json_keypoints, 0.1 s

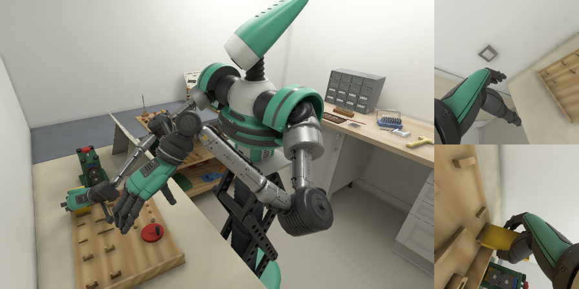R 628 -289 935, -5 -83 -56, 100 -6 0, 51, tips 15 14 124, 24 80 125, 6 80 125, -9 40 61, -21 39 55. L 495 227 1234, 0 0 -100, -100 0 0, 96, tips 15 12 123, 21 -106 124, 4 -106 125, -13 -107 122, -28 -104 102. Base. Camera 601 651 1631, -49 -72 -48, -83 56 2
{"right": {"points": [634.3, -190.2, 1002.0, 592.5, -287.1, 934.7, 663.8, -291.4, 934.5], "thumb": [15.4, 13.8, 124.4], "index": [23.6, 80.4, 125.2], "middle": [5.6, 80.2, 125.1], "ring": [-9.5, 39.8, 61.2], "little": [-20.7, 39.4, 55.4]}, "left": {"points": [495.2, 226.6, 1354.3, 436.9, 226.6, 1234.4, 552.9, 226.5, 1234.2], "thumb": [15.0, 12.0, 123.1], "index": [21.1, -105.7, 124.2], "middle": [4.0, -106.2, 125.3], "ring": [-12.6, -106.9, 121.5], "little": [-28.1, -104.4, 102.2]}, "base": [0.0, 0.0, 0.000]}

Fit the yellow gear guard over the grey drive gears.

{"right": {"points": [634.4, -190.1, 1006.6, 600.0, -287.5, 939.3, 656.8, -290.9, 939.2], "thumb": [19.3, 57.8, 110.2], "index": [21.8, 56.7, 120.3], "middle": [5.2, 57.7, 118.8], "ring": [-9.5, 39.9, 59.0], "little": [-20.6, 39.4, 54.0]}, "left": {"points": [495.1, 226.5, 1354.3, 436.8, 226.5, 1234.5, 552.8, 226.4, 1234.2]}, "base": [0.0, 0.1, 0.000]}
